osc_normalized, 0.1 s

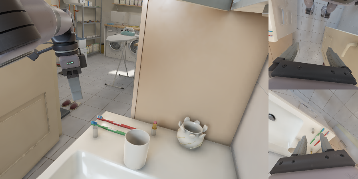R 332 -423 174, 7 -15 -99, 72 69 -5, 44. L 340 -35 339, 0 0 -100, 0 100 0, 94. Camera -85 -742 427, 87 27 -41, 34 -94 10

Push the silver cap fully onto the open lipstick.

[0.033, -0.069, -0.089, -0.012, -0.026, -0.121, 0.06, 0.000, 0.000, 0.000, 0.000, 0.000, 0.000, -1.00]
